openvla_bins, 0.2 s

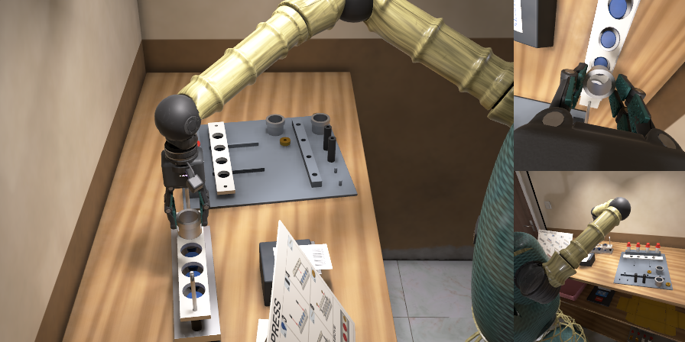R -141 88 1461, 3 81 58, -99 9 -8, 49. Base. Camera 1088, -2 -81 -59

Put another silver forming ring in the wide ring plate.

128 137 133 128 128 128 91 128 128 128
